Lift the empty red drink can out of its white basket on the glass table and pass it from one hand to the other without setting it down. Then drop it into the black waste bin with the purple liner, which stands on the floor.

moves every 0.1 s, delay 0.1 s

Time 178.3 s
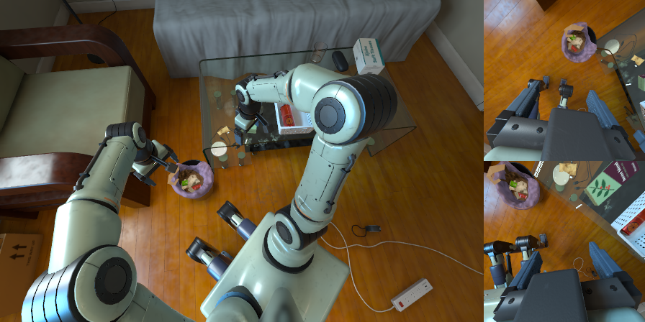C568 R508663344500600500562500578094e543561294 L437656304500600500562500578094e452574234

hold
R504501503501502501500
R510503509502504501496
R521506517503508503500
R530510524504511504497
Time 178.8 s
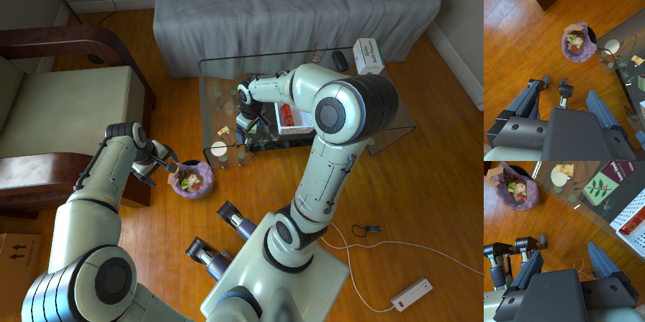C568 R510664346499600501564499576090e543561294 L437656304500600500562500578094e452574234

R538514531506514505500
R543518536507516506500
R546521538508518506500
R548524539509518506496
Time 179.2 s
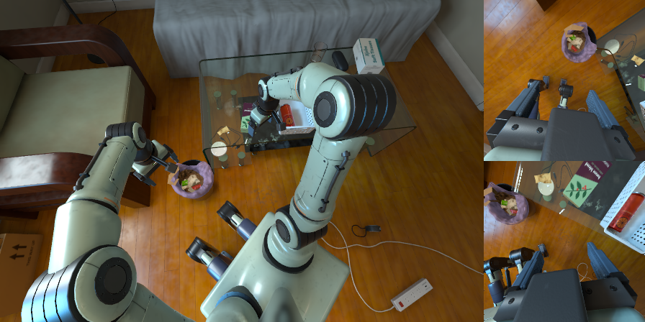C568 R523669356494599508576499565087e544562296 L437656304500600500562500578094e452574234

R547526538509519506500
R547528538509519507500
R546530538508519507500
R546532537508518506495
